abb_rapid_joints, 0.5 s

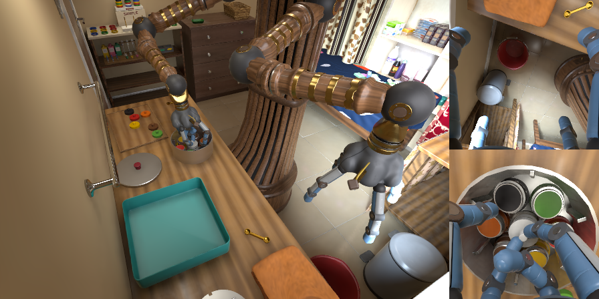R joints 32 71 -108 105 72 -73 133, 555 -10 63, -7 12 -99, 55 -82 -14, 19, tips 0 -64 179, 14 -2 178, 0 -26 113, -15 -2 178. L joints -2 77 81 95 -77 -100 44, 555 675 283, 0 0 -100, 70 -71 0, 195, tips 0 110 179, 110 0 179, 0 -110 179, -110 0 179. Torso joints 383. Base. Camera 1065 709 798, -53 -52 -67, -71 71 1
T_ROB_R: MoveAbsJ [32.1,71.1,-108.3,105.3,71.9,-72.6,133.3], vmax, fine, tool0;
T_ROB_R: g_MoveTo 19.0;
T_ROB_R: Set_thumb [0.0,-64.4,179.2];
T_ROB_R: Set_index [14.2,-1.5,178.4];
T_ROB_R: Set_middle [0.0,-25.8,113.1];
T_ROB_R: Set_ring [-14.7,-1.7,178.3];
T_ROB_L: MoveAbsJ [-2.2,76.8,80.9,95.3,-77.5,-100.0,43.8], vmax, fine, tool0;
T_ROB_L: g_MoveTo 195.4;
T_ROB_L: Set_thumb [0.0,109.7,178.9];
T_ROB_L: Set_index [109.8,0.0,178.8];
T_ROB_L: Set_middle [0.0,-109.8,178.8];
T_ROB_L: Set_ring [-109.8,0.0,178.8];
Set_torso [383.3];
Set_base [0.0,0.0,0.0];

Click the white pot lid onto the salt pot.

T_ROB_R: MoveAbsJ [32.2,71.1,-108.0,105.6,72.0,-73.0,133.4], vmax, fine, tool0;
T_ROB_R: g_MoveTo 19.1;
T_ROB_R: Set_thumb [0.0,-64.5,179.2];
T_ROB_R: Set_index [16.7,5.1,180.2];
T_ROB_R: Set_middle [0.0,-25.7,113.1];
T_ROB_R: Set_ring [-15.5,6.0,180.1];
T_ROB_L: MoveAbsJ [-2.2,76.9,80.8,95.2,-77.6,-100.0,43.8], vmax, fine, tool0;
Set_torso [382.2];
